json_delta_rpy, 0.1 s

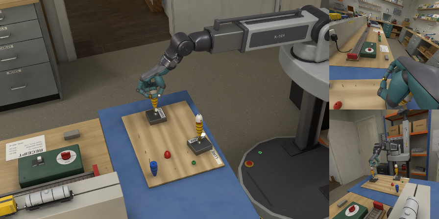R 770 49 173, 20 36 -91, 88 -48 1, 0, tips 17 36 104, 19 59 104, 7 33 76, -8 29 69, -17 31 61. Base. Camera 1094 1246 1126, -23 -74 -63, -93 35 -7

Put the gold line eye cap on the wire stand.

{"arm": {"position": {"x": -16.5, "y": 16.8, "z": 1.5}, "rotation": {"roll": 0.4, "pitch": 0.2, "yaw": -3.6}, "grip": 0.01}}
